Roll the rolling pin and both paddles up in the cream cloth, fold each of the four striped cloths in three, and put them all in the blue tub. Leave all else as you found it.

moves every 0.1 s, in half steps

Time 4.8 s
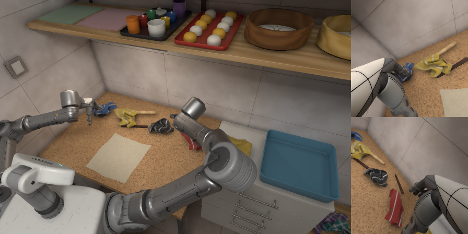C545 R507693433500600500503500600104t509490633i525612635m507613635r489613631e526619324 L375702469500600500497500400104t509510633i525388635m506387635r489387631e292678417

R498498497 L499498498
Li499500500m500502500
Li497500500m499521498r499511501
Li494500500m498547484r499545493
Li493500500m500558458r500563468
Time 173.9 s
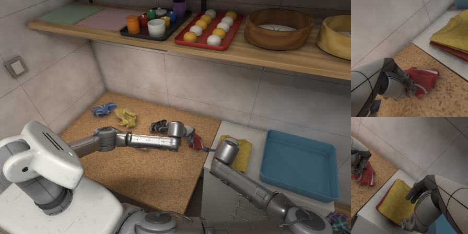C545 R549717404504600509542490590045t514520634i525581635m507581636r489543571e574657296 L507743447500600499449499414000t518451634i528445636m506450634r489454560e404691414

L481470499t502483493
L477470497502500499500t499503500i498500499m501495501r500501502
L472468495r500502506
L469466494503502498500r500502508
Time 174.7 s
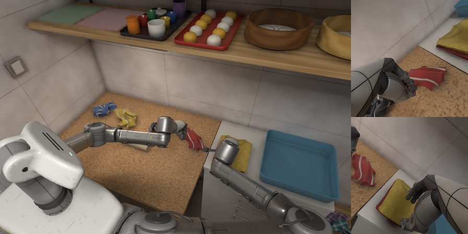C545 R549717404504600509542490590045t514520634i525581635m507581636r489543571e574657296 L495729445502600503448504415000t518452634i527444636m506448634r489456568e391689420

L451460486505502497500t500498499
L449460487505502497500t500499499
L451462486503502498500
L456466488504502500500t500498499
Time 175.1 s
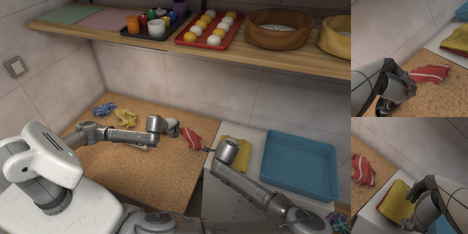C545 R549717404504600509541490590045t514520634i525581635m507581636r489543571e574657296 L486721442505600507447508416000t518453634i527444636m506448634r489456567e381688422

L465474490504502500500r500500499
L475482493502502499500m500498501
hold
Lt500498499i499502499
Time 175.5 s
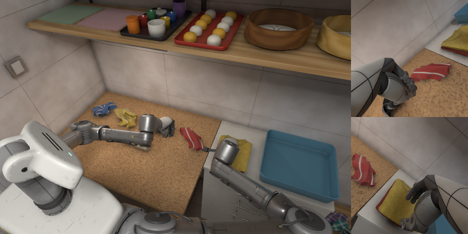C545 R549717404504600509542490590045t514520634i525581635m507581636r489543571e574657296 L481718441505600508446510417000t518453633i527444636m506448634r489456566e377688423

hold
hold
L507504501498502501500t500501500i500499500m500496501
L519510501t498512501i502490501m500486502r500500502
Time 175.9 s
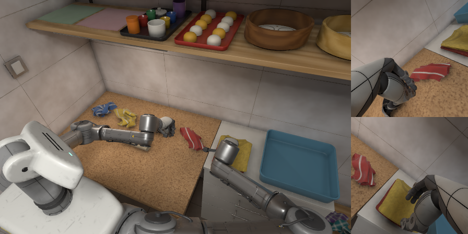C545 R549717404504600509542490590045t514520634i525581635m507581636r489543571e574657296 L481718441505600508445509417000t518453633i526443636m506447634r489456566e377688423

L531518503497504502500t496523501i502481501m500474503r500501505
L537522504496506505500t496525500i500479500m500480500r500501505e537492500
L542526506496506505500i499485500m500485500e541490500
L544526505495506503500t499507499i498493499
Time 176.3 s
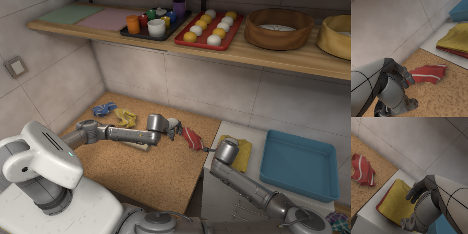C545 R549717404504600509542490590045t514520634i525581635m507581636r489543571e574657296 L489723442502600505442505418039t514478634i527422636m506423635r489457571e385686423

L543528503494506501500t500502500m500497500
L540526505497506502500
L535526505497506502500t500499501
L532526505i500501500m501500500
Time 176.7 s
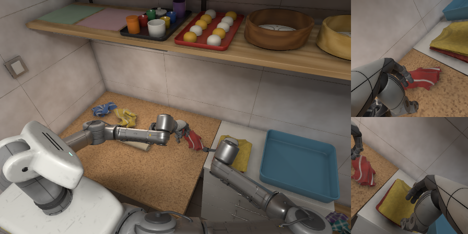C545 R549717404504600509542490590045t514520634i525581635m507581636r489543571e574657296 L498729443500600501439501421044t514479634i526419635m506420635r489457571e393686421

L530528504498504501500
L525528504498502501500
L522526502
L517524502
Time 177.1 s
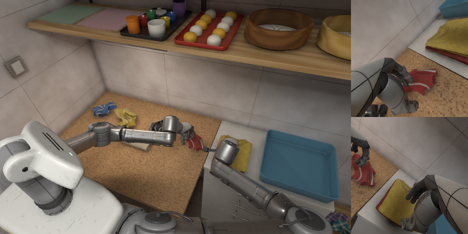C545 R549717404504600509542490590045t514520634i525581635m507581636r489543571e574657296 L504735444499600499438498422042t514478634i526420635m507420635r489457571e399688419

L514524501
L511524503500502500500
L510526501
L505524502
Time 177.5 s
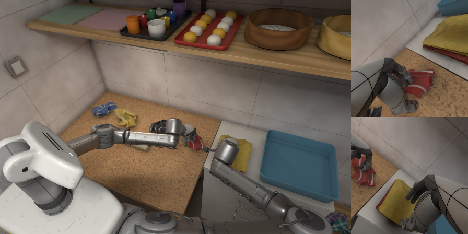C545 R549717404504600509542490590045t514520634i525581635m507581636r489543571e574657296 L507741445498600499437498422042t514478634i526420635m507420635r489457571e402689416

L502522499
L499520498
L496520498e504504495
L497516499
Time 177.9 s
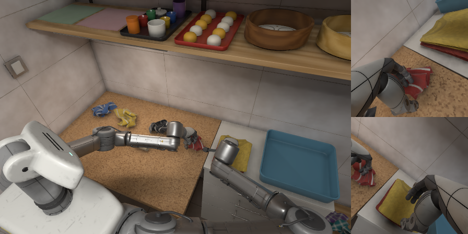C545 R549717404504600509542490590045t514520634i525581635m507581636r489543571e574657296 L508746445498600499437498422042t514478634i526420635m507420635r489457571e403691415

L497512499
L497508499
L497504499
Li499500500
